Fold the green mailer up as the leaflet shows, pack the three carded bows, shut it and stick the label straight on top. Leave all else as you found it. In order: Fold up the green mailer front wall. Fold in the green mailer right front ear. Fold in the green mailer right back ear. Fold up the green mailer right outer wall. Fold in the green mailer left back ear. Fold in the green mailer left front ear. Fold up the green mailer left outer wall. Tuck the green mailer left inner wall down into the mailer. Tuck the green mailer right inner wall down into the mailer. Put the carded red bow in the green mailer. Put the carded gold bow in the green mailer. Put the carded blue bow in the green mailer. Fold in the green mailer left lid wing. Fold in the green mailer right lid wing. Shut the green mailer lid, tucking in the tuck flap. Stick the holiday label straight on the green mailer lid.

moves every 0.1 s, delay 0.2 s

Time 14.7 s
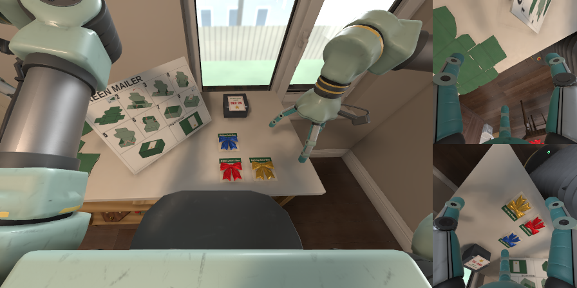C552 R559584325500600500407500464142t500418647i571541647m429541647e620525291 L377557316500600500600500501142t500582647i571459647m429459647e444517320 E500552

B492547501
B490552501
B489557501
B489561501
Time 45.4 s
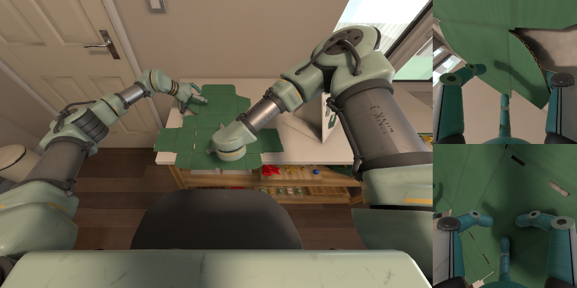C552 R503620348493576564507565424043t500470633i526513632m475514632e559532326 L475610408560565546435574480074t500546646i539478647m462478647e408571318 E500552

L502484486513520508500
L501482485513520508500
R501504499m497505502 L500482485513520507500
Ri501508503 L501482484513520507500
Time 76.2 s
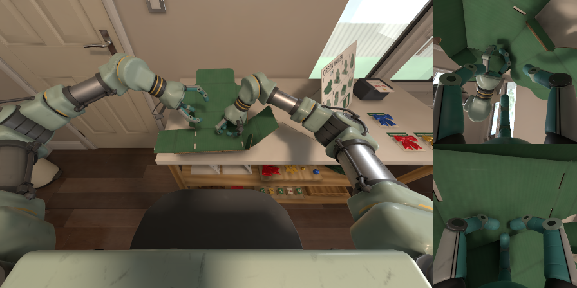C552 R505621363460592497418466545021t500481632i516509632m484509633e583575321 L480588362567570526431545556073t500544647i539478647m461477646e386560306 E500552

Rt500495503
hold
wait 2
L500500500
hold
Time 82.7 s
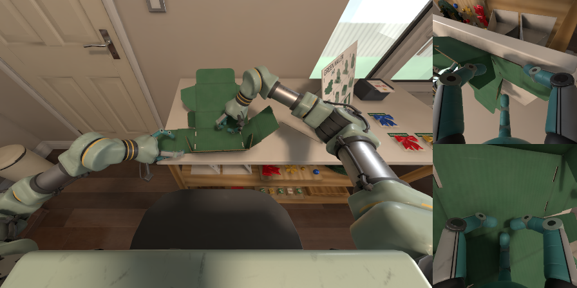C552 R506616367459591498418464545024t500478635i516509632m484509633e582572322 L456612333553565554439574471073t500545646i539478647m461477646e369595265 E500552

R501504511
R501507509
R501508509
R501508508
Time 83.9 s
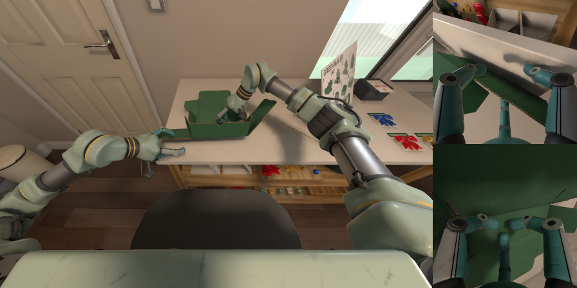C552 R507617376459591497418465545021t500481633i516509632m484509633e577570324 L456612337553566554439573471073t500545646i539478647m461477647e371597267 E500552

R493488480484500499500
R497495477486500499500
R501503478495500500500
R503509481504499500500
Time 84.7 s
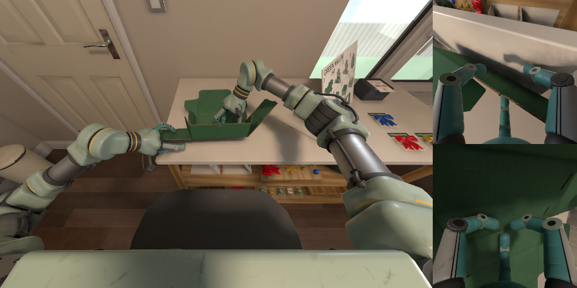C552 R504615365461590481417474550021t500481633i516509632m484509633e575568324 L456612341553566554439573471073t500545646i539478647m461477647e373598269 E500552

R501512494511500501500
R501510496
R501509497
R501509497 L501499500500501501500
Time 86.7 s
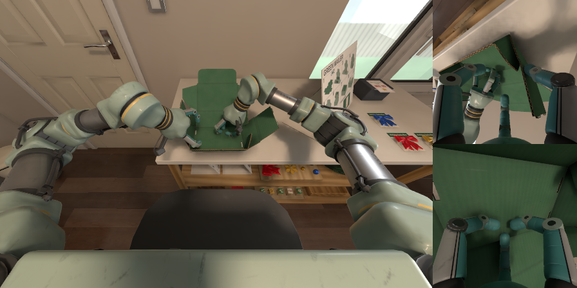C552 R504621363460592498417465544020t500482632i516509632m484509633e583575321 L477596340530583547405529510074t500545646i539477646m461477647e394571310 E500552

Rt500490505 L518500498496504506500t500497500
L503498499491499500500
Rt500490505 L490496499487495495500
Rt500489505 L483495499484492493500t500496500
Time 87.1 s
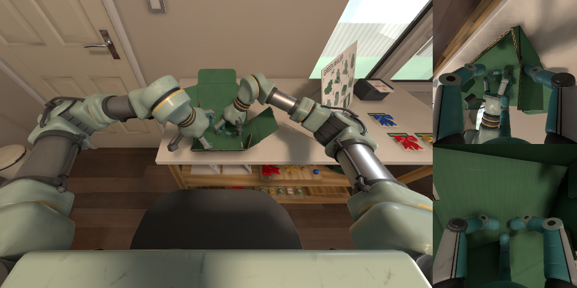C552 R504621363460592498417465544021t500482632i516509632m484509633e583575321 L487596339523587543403516519075t500546646i539477646m461477647e407564319 E500552

L479496496483492492500
L478497492484492493500
L477500484489494495500t500499500
L478501478494497497500
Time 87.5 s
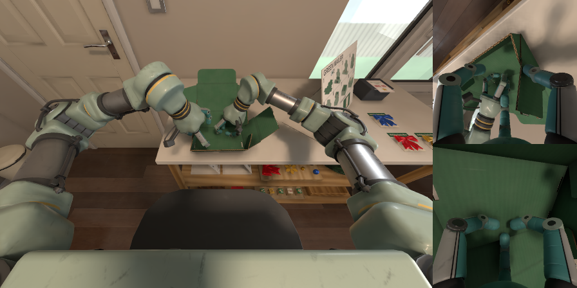C552 R504621363460592498417465544021t500481632i516509632m484509633e583575321 L483595338526591531403524510073t500544646i539477646m461477647e403566316 E500552

Rt500489505 L482494476
L487483480t500501500
L494471488t500502500
L499466494
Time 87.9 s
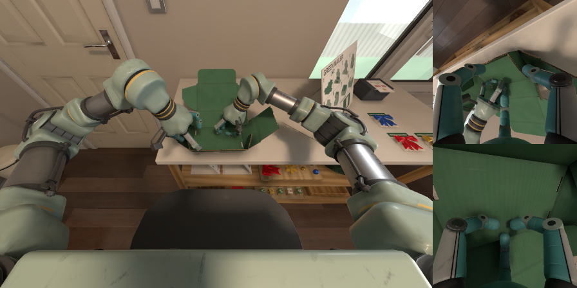C552 R504621363460592498417465544021t500481632i516509632m484509633e583575321 L476595332529593524404529502073t500543646i539477646m461477647e396569312 E500552

L502473498
L502484499
hold
hold
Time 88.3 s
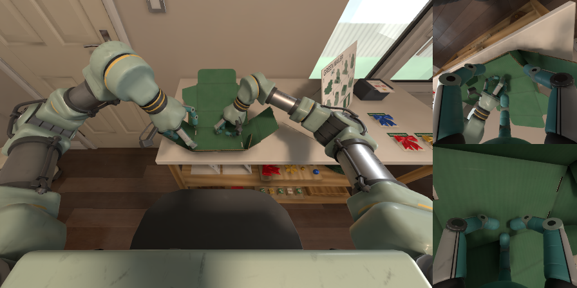C552 R504621363460592498417465544021t500481633i516509632m484509633e583575321 L474586329529593524404529502074t500544646i539477646m461477647e395563312 E500552

hold
R502494497t500485504i503502500m497502500 L487489504501500500500t500505500i503498500m496498500
R502478497t500483504i505503500m495503500 L473482509502500499500t500513500i511494500m489494500
R502455498t500484503 L458486516505500498500t500520500i517490500m482490500
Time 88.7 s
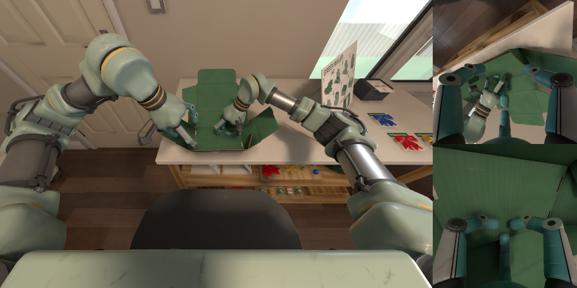C552 R504621363460592498417465544022t500481633i516509632m484509633e583575321 L474585329529593523404529503074t500545646i539477646m461477647e396562313 E500552

R503436500501499501500t500495500 L450498519506500498500t500526500i522488500m478487500
R509433508504492496500t500507497 L445512522508500497500t500517501i517490500m483490500
R518442517508483490500t500511497 L443520525508500497500t500512499
R526457527511476484500 L442525527508500497500
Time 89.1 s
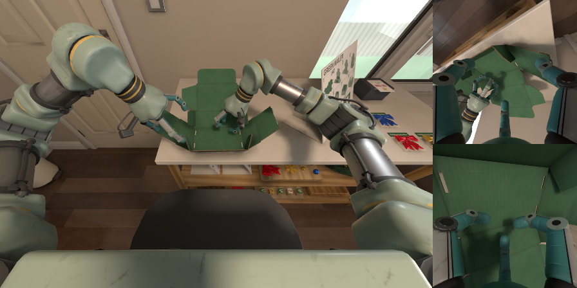C552 R505608362460591498418465544039t500465636i521512632m479512633e584569321 L461582334531591528405531504122t500570647i559466647m440466647e385561305 E500552

R532470532513472481500 L442527527508500497500
R535477535514470480500 L441527527509500497500t500499500
R536480535514469479500 L442527527509500498500t500499501
R536481535515469479500 L442526527509500498500
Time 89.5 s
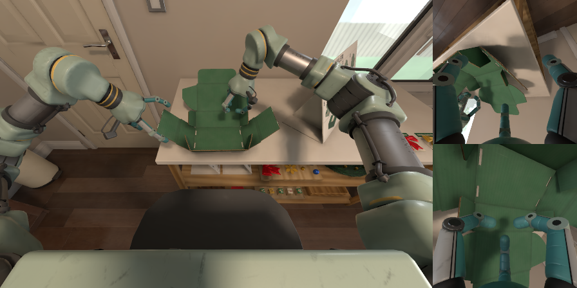C552 R513595371475597501405475518033t500475633i521512632m479512633e581551324 L443590343534587535406534507136t500577646i566462647m434462647e372568289 E500552

R534482533514470479500 L445525525508500498500
R526487524510478485500 L460518518506500498500
L477510510504500499500
hold
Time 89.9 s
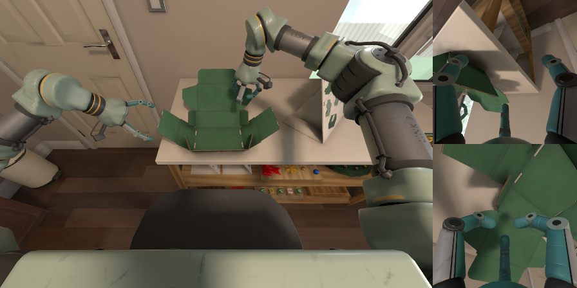C552 R525589383495599511402497482033t500475633i521512632m479512633e576539325 L425599352537583542407536511136t500576647i566462647m434462647e364572275 E500552

R503499500501499499500 L499499500
hold
hold
hold
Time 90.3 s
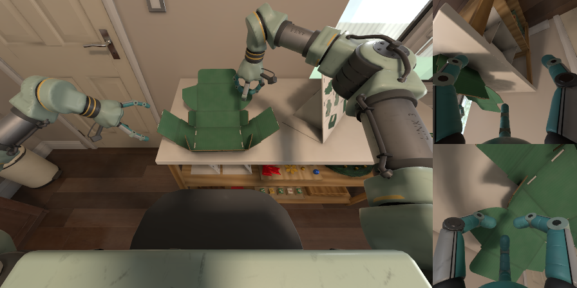C552 R527588385499599514403503475033t500475633i521512632m479512633e575536324 L421600354538581544408536512136t500576647i566462647m434462647e363573271 E500552

hold
R502499498 L502498498
hold
hold
hold
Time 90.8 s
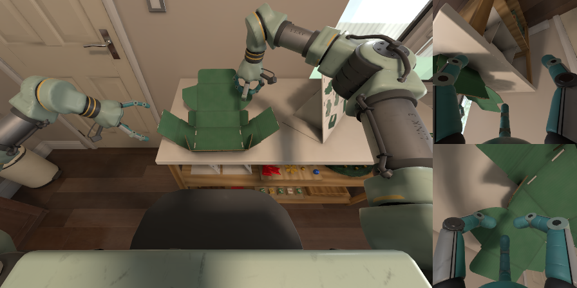C552 R527588385499599514403503475033t500475633i521512632m479512633e575536324 L421600354537581545408536512136t500576647i566462647m434462647e363573271 E500552

hold
B499500500
B491497502
B477493505
B465489507
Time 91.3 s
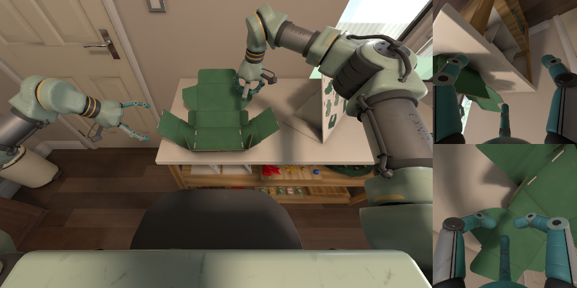C552 R527588385499599514403503475033t500475633i521512632m479512633e575536324 L421600353537581544407536512136t500576647i566462647m434462647e363573271 E500552

B462488507
B469490506
B484495503
hold
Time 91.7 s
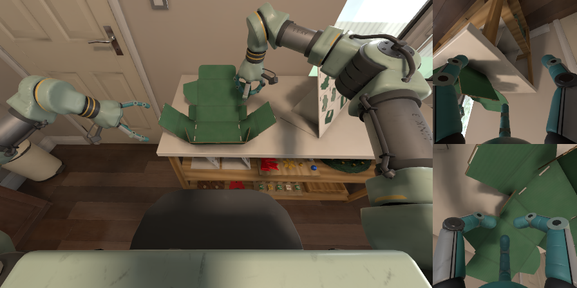C552 R528588384499599514403503476033t500475633i521512632m479512633e576536324 L421600353537581545407536512136t500576647i566462647m434462647e363573270 E500552

hold
hold
hold
hold
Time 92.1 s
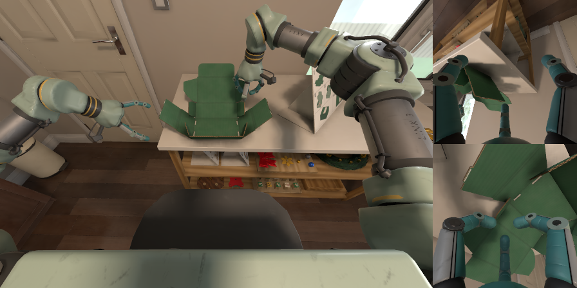C552 R527589386499599514403503476033t500475633i521512632m479512633e574537324 L421601354537582544408536512136t500576647i566462647m434462647e363573271 E500552

hold
hold
hold
hold
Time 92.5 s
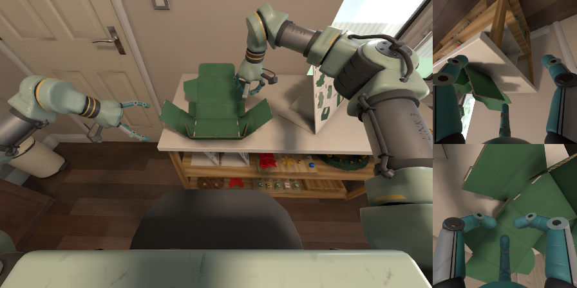C552 R527588385499599515403503476033t500475633i521512632m479512633e575536325 L421600353537581545407536512136t500576647i566462647m434462647e362573271 E500552

hold
hold
R502510508 L508506498
R503524519 L514515499
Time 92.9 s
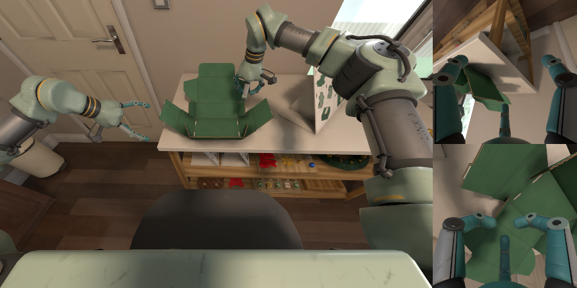C552 R527588385499599514403503475033t500475633i521512632m479512633e575536324 L421600353537581544408536512136t500576647i566462647m434462647e363573270 E500552

R502539520 L520521499
R502546515 L522519500
R502546506 L523514499
R502541500 L522509498
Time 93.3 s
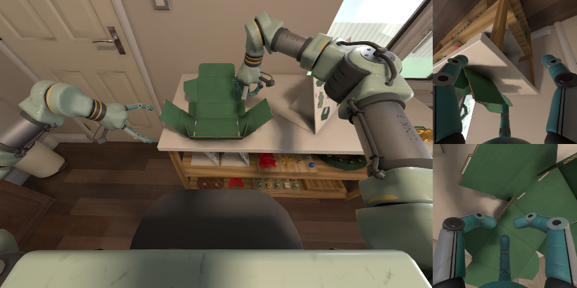C552 R528594390499599514403503476033t500475633i521512632m479512633e571540326 L424604354537581544407536512136t500576647i566462647m434462647e364575272 E500552

R501527498 L516504498
R501514498
hold
hold
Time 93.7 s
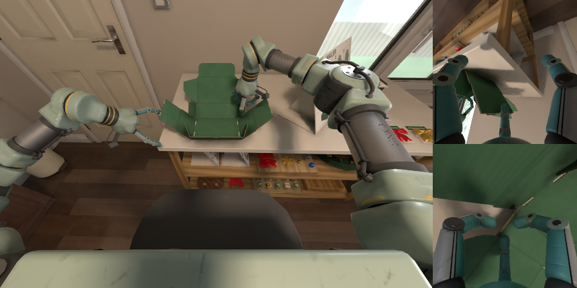C552 R528608391499599514403503475033t500475633i521512632m479512633e571549326 L431608353537581545407536512136t500576647i566462647m434462647e366579274 E500552

hold
hold
hold
hold
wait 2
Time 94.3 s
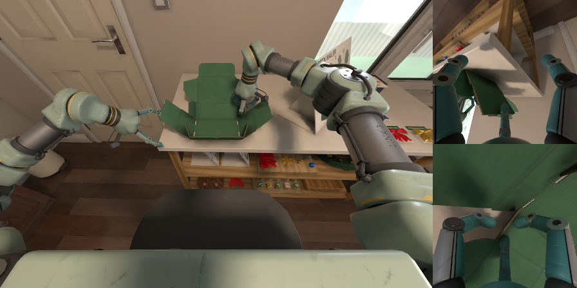C552 R528609391499599514403503475033t500475633i521512632m479512633e571549327 L431608354537581545408536512136t500576647i566462647m434462647e366579275 E500552

Rt500504499i496498500m504498500
hold
Ri496498500m504498500
Rt500503500i496498500m504497500
Rt500503500i496498500m504497500
Rt500503500i496497500m504497500
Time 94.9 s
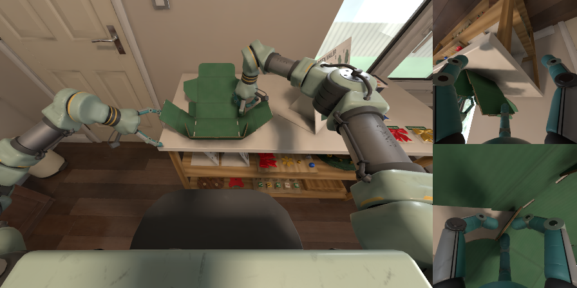C552 R528609391499599514403503475024t500479632i517510632m483510633e571549327 L431608354537581545408536512136t500576647i566462647m434462647e366579275 E500552

Rt500504500i496497500m505498500
Rt500504500i496497500m505498500
Rt500504500i496498500m505498500
Rt500504500i496498500m505497500
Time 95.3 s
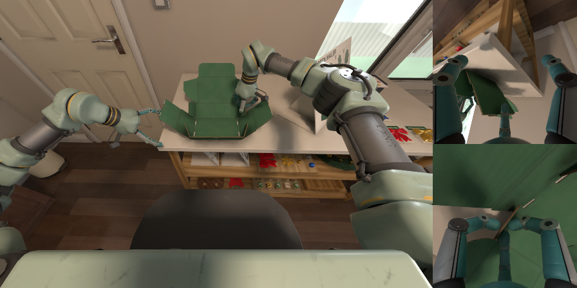C552 R528609391499599514403503475014t500483632i513507633m488507633e571549327 L431608354537581545408536512136t500576647i566462647m434462647e366579275 E500552

Rt500499500i496497500m505497500
Ri496497500m505496499
Ri495497500
Rt500504498i497498497m503497497
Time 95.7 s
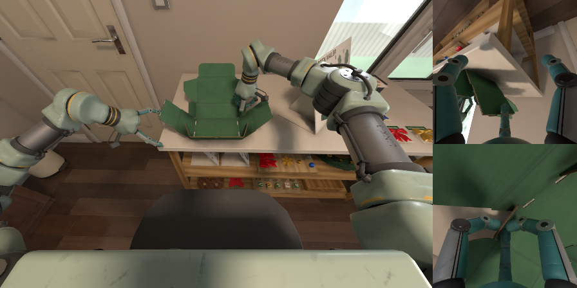C552 R528609392499599514403503475007t500484633i508505633m493505634e571549327 L431608354537581545408536512136t500576647i566462647m434462647e366579275 E500552

Rt500510494i490495491m510493490
Rt500515490i484491484m517490483
Rt500515489i483490483m518489482
Rt500514491
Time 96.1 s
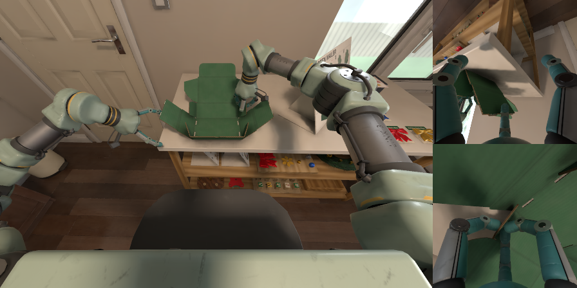C552 R528609391499599514403503475003t500486632i506504632m494504632e571549327 L431608354537581545407536512136t500576647i566462647m434462647e366579275 E500552

R502500499i484490485m517490484
hold
hold
hold
hold
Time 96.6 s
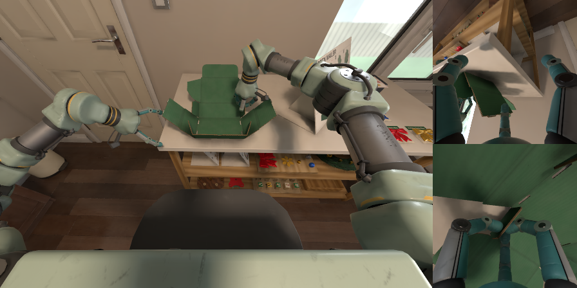C552 R528609392499599514403503476001t500488631i506504631m495503632e571549327 L431608354537581545408536512136t500576647i566462647m434462647e367579275 E500552

hold
R501501496501501499500
R498503491502504500500
R496503486504507501500 L507497499501500499500
R494503481506510501500 L517494498502500496500
R492505478507511501500t500512493m518490483 L527492498503501493500
R491507477507512501500 L532490498504501491500
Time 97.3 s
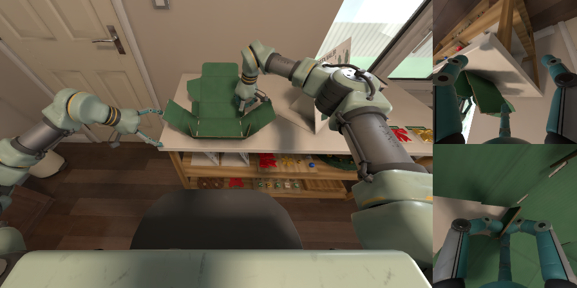C552 R527609390499599516402503479001t500488631i505504631m495503631e573549326 L432608354538581545408536512136t500576647i566462647m434462647e367579275 E500552

R490509478508512500500 L534490498504501491500
R490511479508511499500m518490484 L534489499504501490500
R489513480509508497500 L535490499505501491500
R489514480509504496500 L535491498505500491500
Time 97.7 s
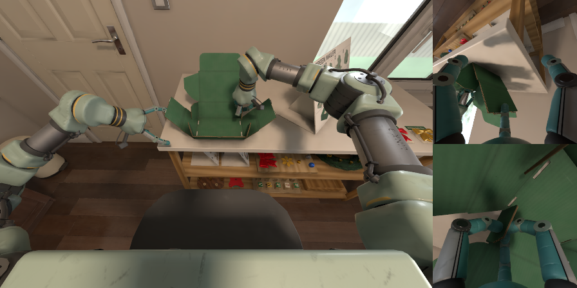C552 R525609385501597525400503492001t500488631i505504631m495503631e579551325 L440606354544576547411543514136t500576647i566462647m434462647e369583277 E500552

R491513484507501495500 L535496497506499493500
R494510489 L536500496507498494500
R497508494500500497500 L535503496508498496500
R497511495495500495500 L535506496508497497500
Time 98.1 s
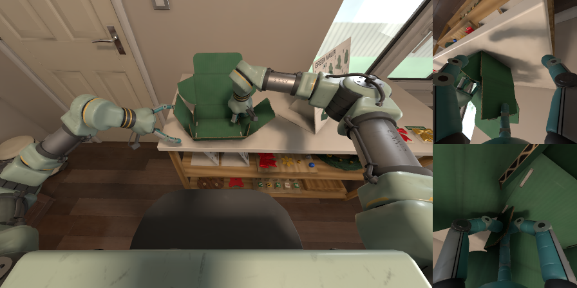C552 R522613379507594535400507499000t500488631i505504631m495503632e579553325 L452603354551569551416551517136t500576647i566462647m434462647e373588280 E500552

R496515495491501492500 L528504496506498498500t500500499m500499499
R495519495489501490500 L518503497504498499500
R496520495490501491500t500513491 L508501499
Lm501497500
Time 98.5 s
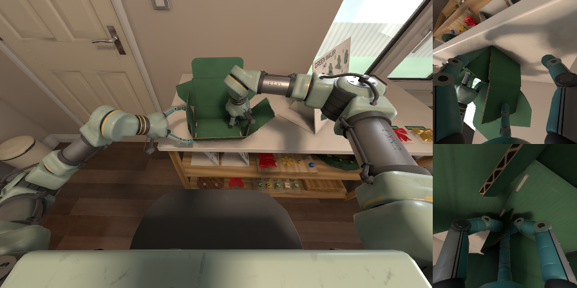C552 R520614378512594533401512500001t500487631i505504631m494503631e576552326 L462605353553562558417553519136t500576647i566462647m433463647e378595283 E500552

hold
Rm518492485
R500511497497500499500
Lm502497500
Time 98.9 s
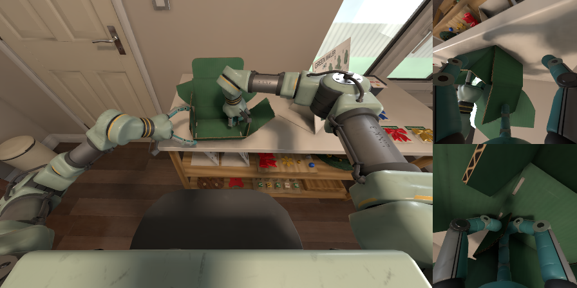C552 R520617378519594527402520500001t500486632i504502630m494501631e570551328 L464605353552561560417553518136t500576646i566462647m433463646e380597283 E500552

hold
hold
L508498499500498500500t500495501i497502500m506501501
L513497498500495500500t500488501i490506500m512506501
L514496500
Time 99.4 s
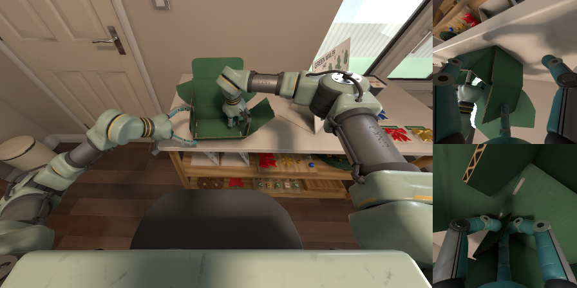C551 R520617378519594527402520500001t500486632i504502630m494501631e569551328 L464605353552561560417553518136t500576646i566462647m433462646e380597283 E500552

L510496504t500492499i491506499m511506500e508499511
L505496507501499501500t500496499i504498500m511504500e505497509
L503497508t500496500m505501500e504497507
L503497508t500495500m506502500e504498507
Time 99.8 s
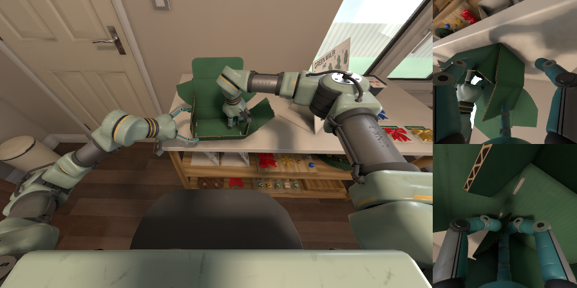C551 R520617378519594527402520500001t500485632i504502630m494501631e569551328 L467604353550561562417553515113t500564647i556468647m442468646e383598286 E500552

L503497508500499500500t500503501i493504501m506501501e505498507
L503497507t500495501i480511500m516507500
L503497507t500485500i468518498m526513497
L503497505500500501500t500477499i465520495m532517494
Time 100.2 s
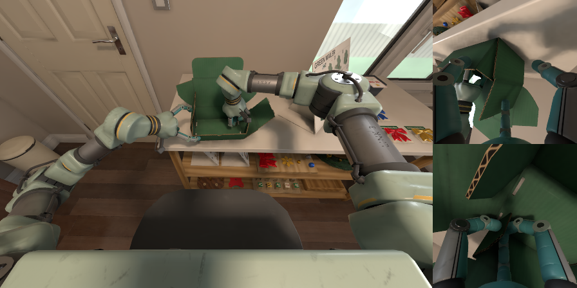C551 R520617378519594527402520500001t500485632i504502630m494501631e569551328 L468603356549560563416553515109t500560647i561466647m449472646e383597288 E500552

L503497504501500501500t500486499i477512497m521510496
L502496503t500510499i514491500m480485502
L502496503i522485501m469477504
R501511496 L503497503501499500500i524484499m466475501
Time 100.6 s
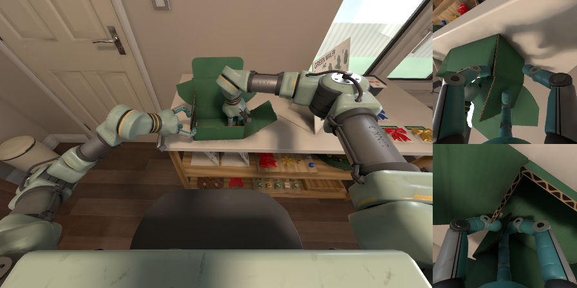C551 R520617378519594527402520500001t500485632i504502630m494501630e569551328 L468602357549560563416553514053t500541647i532483646m475490642e384596290 E500552

Li514491498m479482497
Li502499499
Li495503500m496494498
Li493504501m501498500
